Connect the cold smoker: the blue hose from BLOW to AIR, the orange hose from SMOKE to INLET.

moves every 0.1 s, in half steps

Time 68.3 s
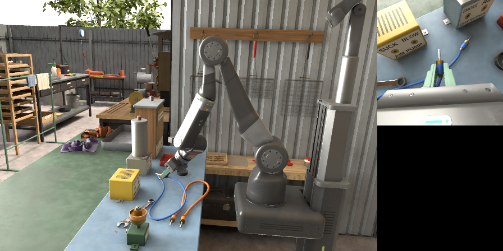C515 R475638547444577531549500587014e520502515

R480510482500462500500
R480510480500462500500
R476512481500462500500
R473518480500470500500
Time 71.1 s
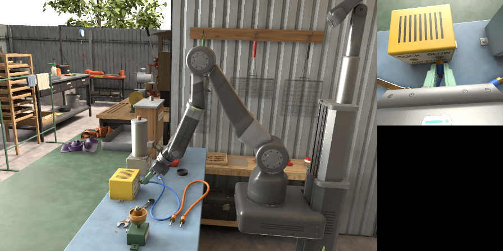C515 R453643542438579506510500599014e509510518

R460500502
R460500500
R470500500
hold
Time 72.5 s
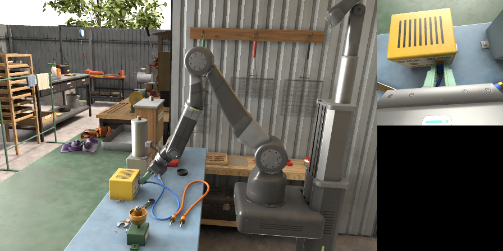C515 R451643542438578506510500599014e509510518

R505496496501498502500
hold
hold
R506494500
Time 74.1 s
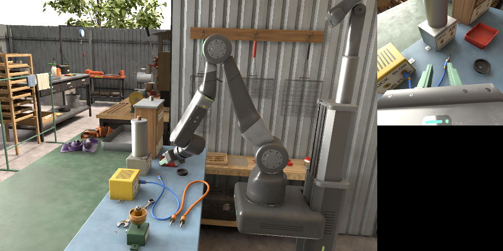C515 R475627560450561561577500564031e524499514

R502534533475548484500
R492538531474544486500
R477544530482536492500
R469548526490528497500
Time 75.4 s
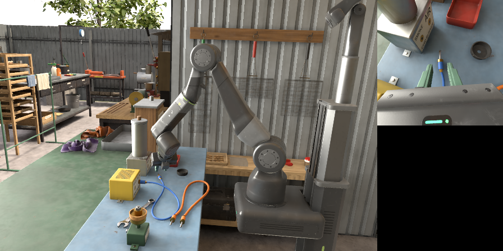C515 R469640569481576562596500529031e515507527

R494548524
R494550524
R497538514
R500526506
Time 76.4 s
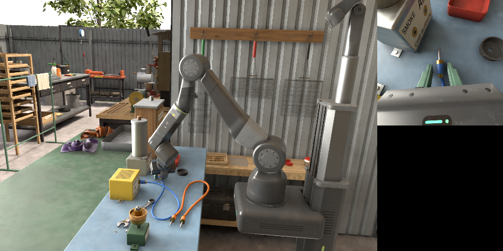C515 R468652574481576562596500530031e505517531

hold
hold
hold
hold
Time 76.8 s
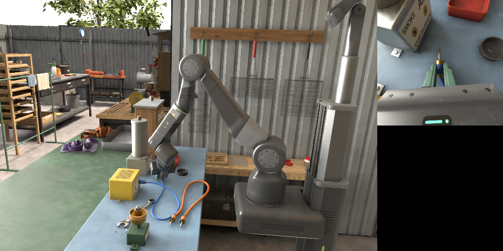C515 R468652574481576562596500530014e505517531

hold
hold
R503458490499502504500
R505418483500502506500
R506394481505500507500
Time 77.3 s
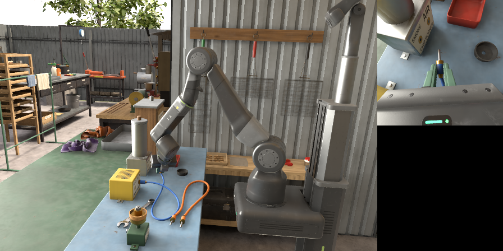C515 R469641572479575562596503529014e512510529

R505392483509496507500
R502388489516488509500
R502388493522482509500
R502396499525480510500
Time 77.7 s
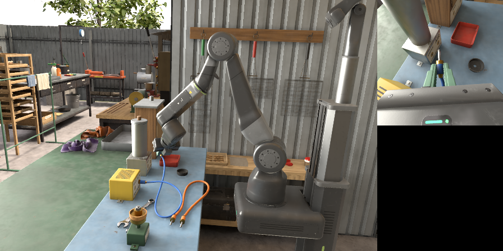C515 R469617569468565569592504539014e529497520

R500408506527476509500
R500424513525474510500
R502436518523472511500
R506448528521470511500
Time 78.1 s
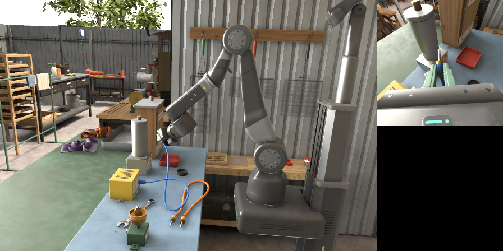C515 R469603572452551571584503555014e542491516

R507460536517470511500
R508480544510470509500
R512496549507470506500
R512512551500470500500
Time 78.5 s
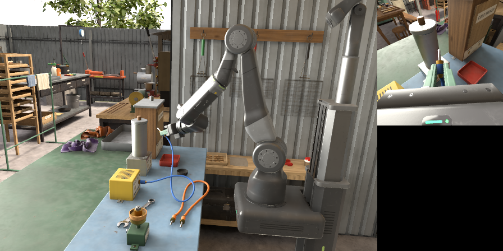C515 R471599583432542560567503574014e545491519

R512528551496472495500
R512544551493472492500
R510558550489472487500
R509568548485472482500
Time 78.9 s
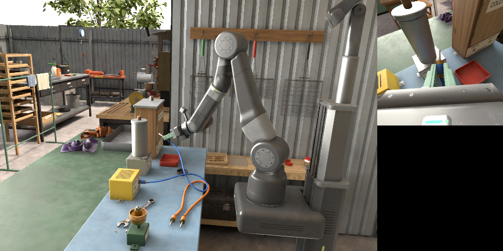C515 R473609594425552542551504586014e539496532

R506574540486472480500
R503578531489472476500
R499580522491470476500
R498578513494470477500
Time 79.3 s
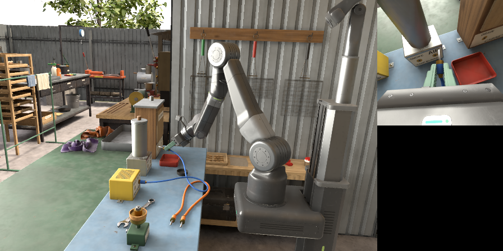C515 R473627601429567521532504595014e534505551

R495574504497470480500
R490568497500470483500
R488558491503472486500
R490546491503478490500
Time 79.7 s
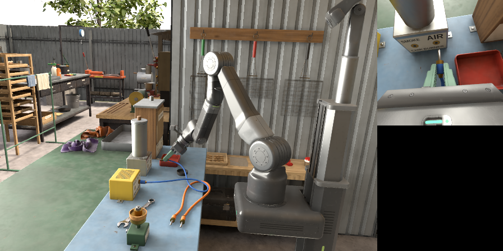C515 R471641601435576508513501599014e531514563

R493524494502488495500
hold
hold
hold
R501498497
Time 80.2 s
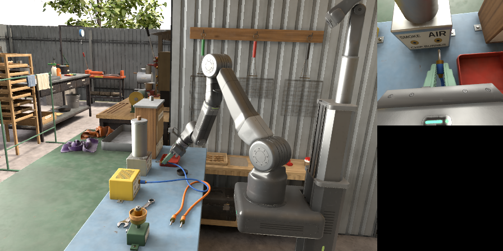C515 R471643600436577506509500600014e529516565

R499498496
R489498498500498500500
R478498499
R477498502
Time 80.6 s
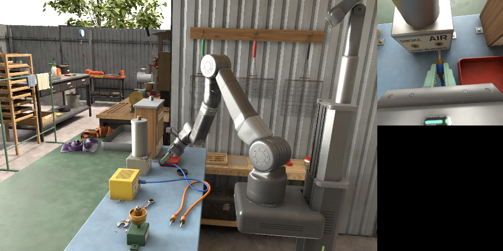C515 R468643600436577505509500600014e528517565

R481498501
R485496499
R487498498
R489498500
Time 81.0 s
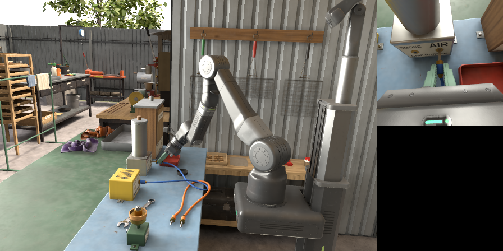C515 R464643601436577505509500600014e526518564

R491498499
hold
R499498498
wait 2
R489498500
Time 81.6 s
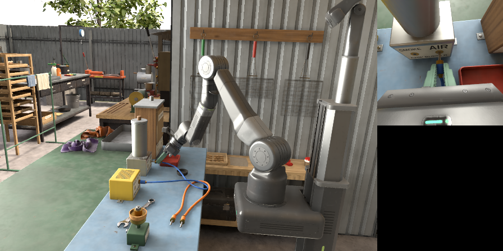C515 R463643601436577506509500600014e526518564

R478498499
R472498500501498502500
R468500501
R468500499
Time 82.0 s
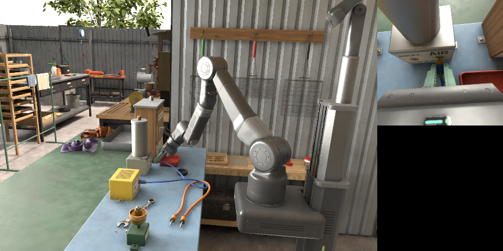C515 R459643601436577505508500600014e524519564

R466500500501500504500
R470500500
R472498500
hold
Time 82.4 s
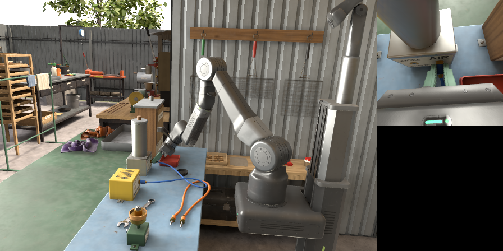C515 R457643602436577506509500600014e523520564

hold
R485498499500498504500
R495496498
R501496497
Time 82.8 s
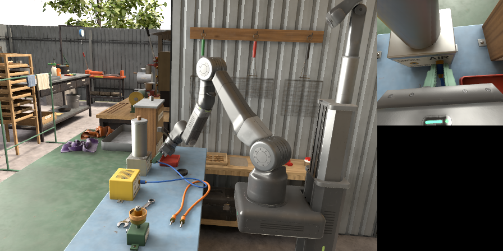C515 R457643602437577505509500600014e523520564

R504496494501498502500
hold
hold
R502496495501498502518
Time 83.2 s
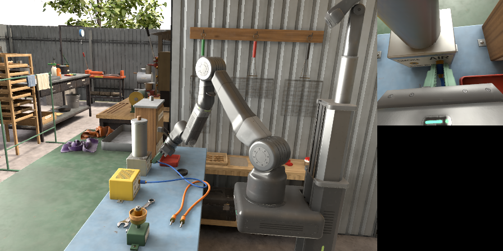C515 R457643602436577506509500600014e523520564

hold
hold
hold
hold
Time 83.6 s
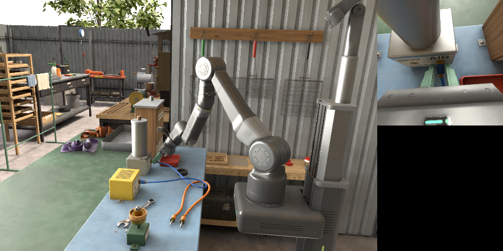C515 R457643601436577506509500600032e523519563

hold
R505492496
R517468483500498500500
R534442464500494500500
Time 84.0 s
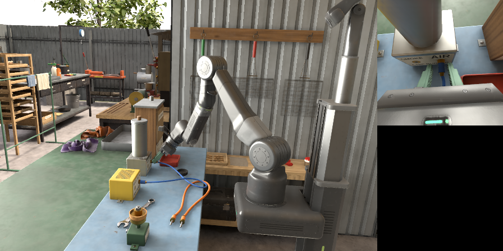C515 R459640600436576505508500600032e525517562

R544438439500480500500
R546448417498468501500
R543462403498460501500
R542472393500458500500
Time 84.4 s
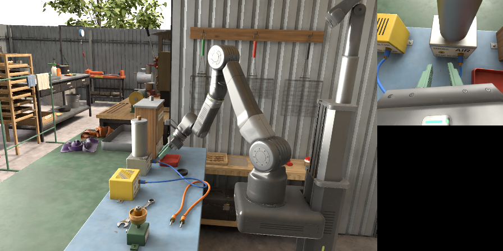C515 R468629584436576492488500599032e536506555

R541482391500458500500
R540488389498460501500
R539492390498462501500
R538496388499462503500
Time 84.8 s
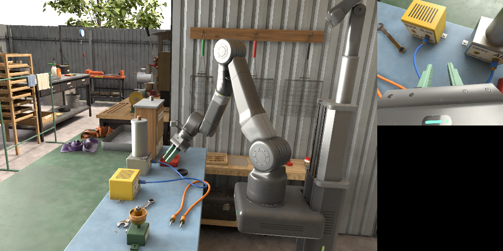C515 R475627564440576476463500593032e540501548

R535500387498462501500
R536502389498464501500
R536506389500464500500
R535508391500464500500
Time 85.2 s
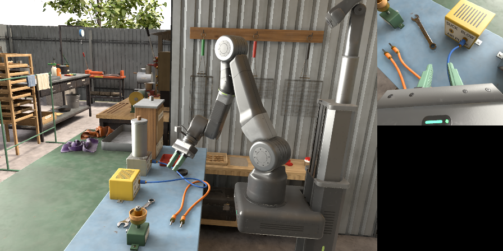C515 R483627540448576460439500580032e540498542

R535510391498464501500
R535514391498464501500
R535518391498462501500
R533520392498458501500
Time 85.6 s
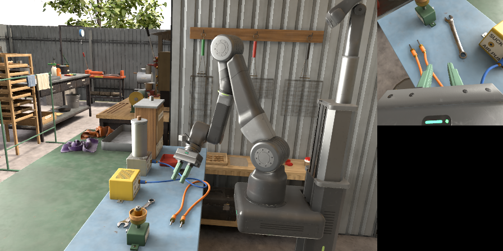C515 R491630514462575446418500557032e534499536

R532524395498454501500
R532528401500454500500
R526536414500462500500
R520540431500474500500
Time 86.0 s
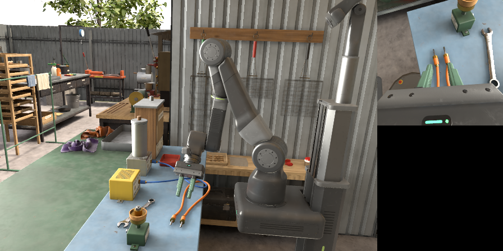C515 R498636493481575437404500529032e522503529

R512528462500486500500
R506510487
hold
hold
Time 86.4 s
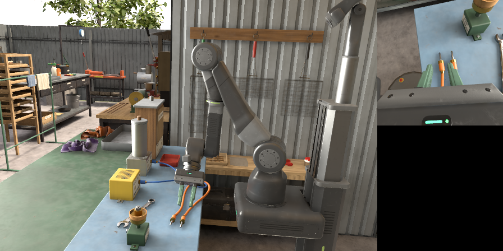C515 R499640488485575436403500522032e516506526

hold
hold
R498500501
hold
hold
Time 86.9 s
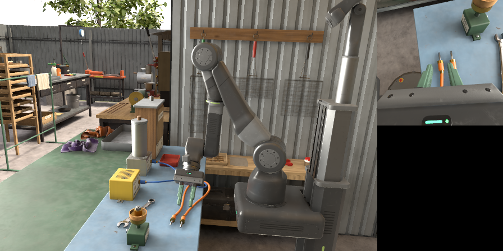C515 R498640488485575436403500523032e516506526

hold
R500522489506492498496
R497544480514486497500
R494548479512490498500
R497540486
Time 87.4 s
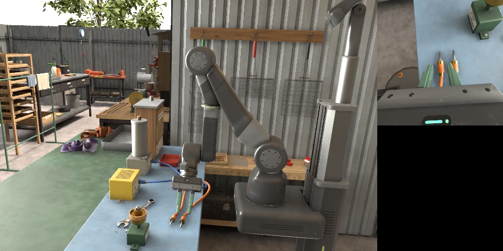C515 R498647485490579440401500516028e509511521

R500530494
R501520497
hold
R502502499
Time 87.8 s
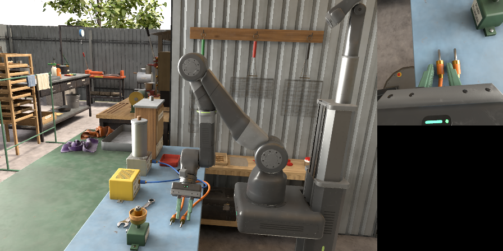C515 R497652484490579440401500516028e503516519

hold
R502500499500498500472
hold
R502498499500500500500
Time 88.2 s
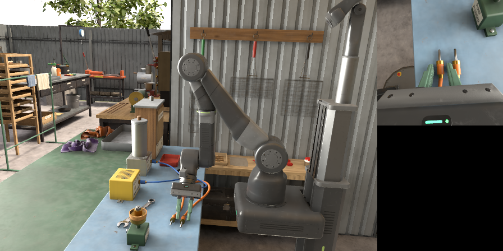C515 R498652484491579440401500515028e503516519

hold
hold
hold
hold
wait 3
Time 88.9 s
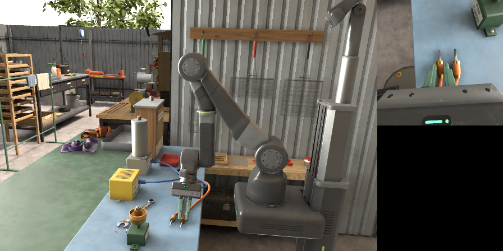C515 R498652484491579440401500516014e503516519

R496470525504508499500
R493440550506516498500
R485426565501520497500
R477426570497524499500
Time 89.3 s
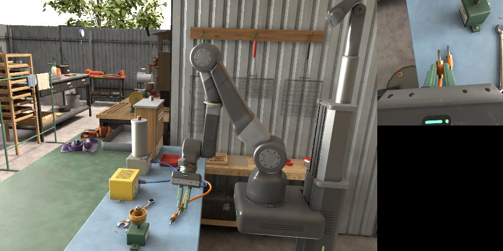C515 R496642493486581443403501525014e517506526

R468430576496528499500
R466434576494530500500
R464442577494532500500
R467448578496536499500
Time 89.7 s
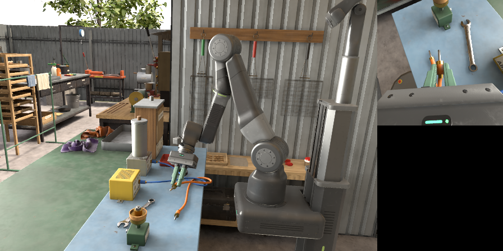C515 R488628510473578444411503546014e534497532

R469454577496536499500
R470460575496536501500
R471466572498536501500
R473472572500536500500
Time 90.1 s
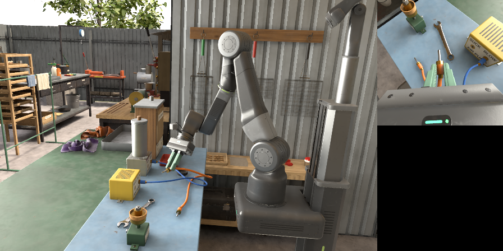C515 R482619526459577451427505568014e543494534

R477478572500536500500
R477482572502536499500
R481488571502536499500
R482494573502536499500
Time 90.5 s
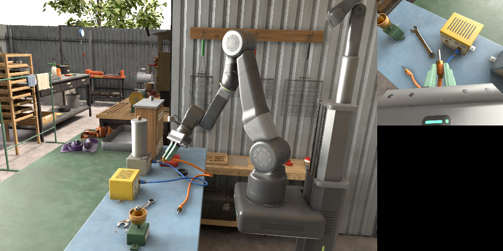C515 R477615542448577463448505585014e546494535

R484500572501536497500
R484506572503536497500
R486514573503536497500
R487524575504536499500
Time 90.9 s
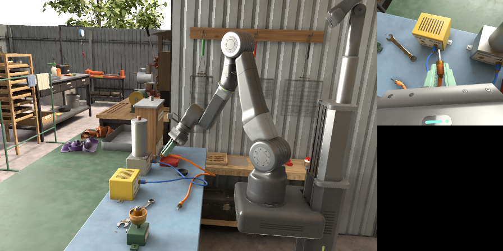C515 R473616556442578477469504595014e545495539

R490538576504538499500
R490550576504536499500
R490560572504532499500
R492566565504526501500
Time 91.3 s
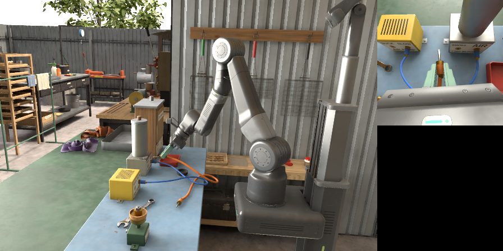C515 R471625573438578494495503600014e536501546

R495566551505518502500
R495560538503512503500
R496550525503508503500
R498540518
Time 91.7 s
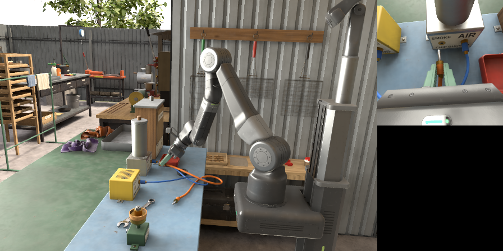C515 R469639584437577504508502600014e526511554

R499522509503502501500
hold
hold
hold
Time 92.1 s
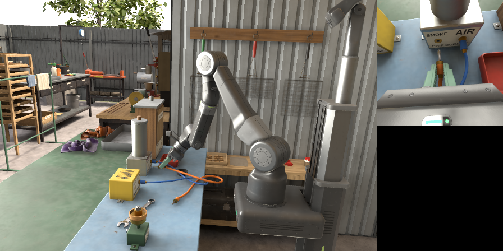C515 R469643586436577506509500600014e523513555

hold
hold
R503496497
hold
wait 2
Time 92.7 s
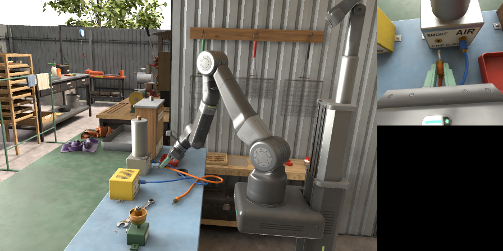C515 R469643585436577506509500600014e524513555

R489500500
R478500499500502500500
R477498500
R478496499
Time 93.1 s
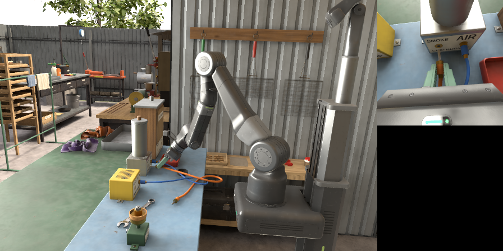C515 R465643586436577506510500599014e522514554

R483498500
R485498501
R487498500
R491498499
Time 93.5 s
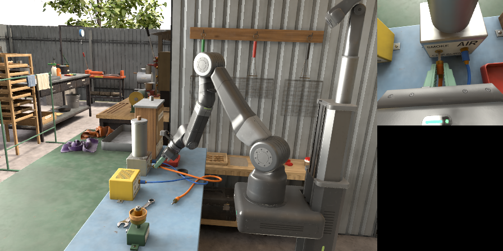C515 R461643586436577506510500599014e520515554

R495498498
hold
hold
hold
R490498497
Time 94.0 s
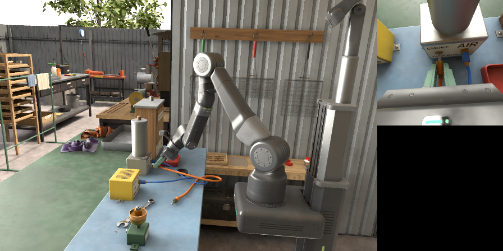C515 R461643586436577506510500599014e520515554

R478498499
R470498500
R466500500501498502500
R467500502
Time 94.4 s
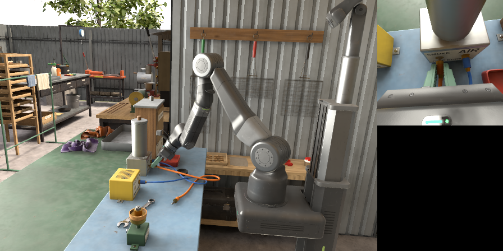C515 R457643586437577506510500599014e518516553

R462500501
R467500502
R472500500
R470500500
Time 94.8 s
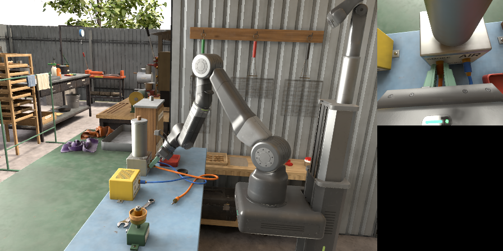C515 R455643587437578506510500599014e518517553

hold
hold
R483500500
R495498498
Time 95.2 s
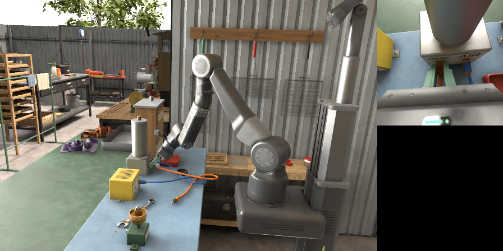C515 R455643587437578506510500599014e518517553

R501498497
R502496495
R502496495
hold
hold
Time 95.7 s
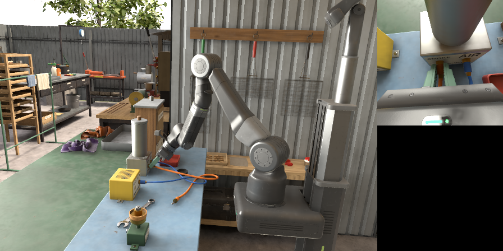C515 R455643587437577507510500599014e518516553

R502496495500500500517
hold
R505496496
hold
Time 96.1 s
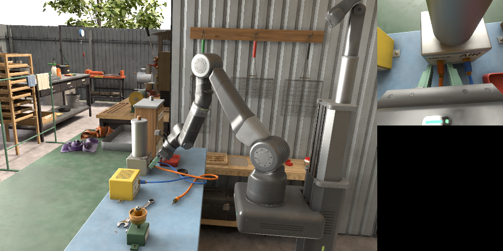C515 R456643586437577507510500599031e518516553

hold
hold
R510482492500498500500
R526452484501496502500
